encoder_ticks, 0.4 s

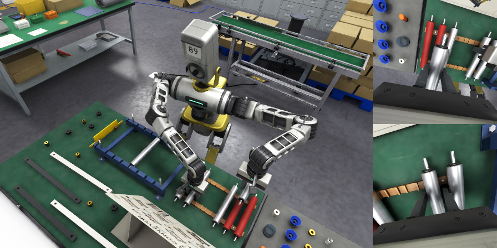R joints 99 -21 -115 51 -64 74 75, 448 149 22, 0 0 -100, -15 -99 0, 39. L joints 134 64 -122 99 -71 96 22, 417 357 186, 0 0 -100, -15 -99 0, 29. Torso joints 293. Base. Camera 948 293 997, -65 -26 -71, -42 91 5
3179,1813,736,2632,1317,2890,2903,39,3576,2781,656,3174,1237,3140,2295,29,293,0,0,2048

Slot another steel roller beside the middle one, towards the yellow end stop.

3173,1811,732,2630,1314,2885,2903,39,3577,2780,656,3172,1238,3142,2295,0,293,0,0,2048
